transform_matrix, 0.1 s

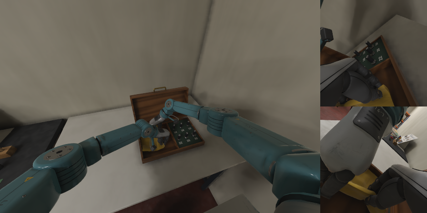R 556 -134 852, 0 0 -100, 11 99 0, 0, tips 14 36 125, 24 50 126, 6 50 126. L 461 -153 853, -1 0 -100, -29 96 0, 0, tips 14 -36 125, 24 -51 126, 7 -51 126. Base. Camera 128 -26 1439, 73 -23 -64, -31 -95 0
right matrix: -0.994 0.107 -0.002 0.556 0.107 0.994 0.004 -0.134 0.002 0.003 -1.000 0.852; gripper: 0.000; thumb: 0.014 0.036 0.125; index: 0.024 0.050 0.126; middle: 0.006 0.050 0.126
left matrix: -0.958 -0.287 -0.005 0.461 -0.287 0.958 0.001 -0.153 0.005 0.003 -1.000 0.853; gripper: 0.000; thumb: 0.014 -0.036 0.125; index: 0.024 -0.051 0.126; middle: 0.007 -0.051 0.126
base: 0.000 0.000 0.000

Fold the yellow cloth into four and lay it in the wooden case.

right matrix: -0.994 0.106 -0.003 0.556 0.106 0.994 0.001 -0.158 0.003 0.001 -1.000 0.836; thumb: 0.016 0.052 0.121; index: 0.023 0.043 0.124; middle: 0.006 0.044 0.123
left matrix: -0.957 -0.289 0.000 0.461 -0.289 0.957 0.000 -0.177 0.000 0.000 -1.000 0.835; thumb: 0.016 -0.052 0.120; index: 0.022 -0.046 0.124; middle: 0.006 -0.045 0.123
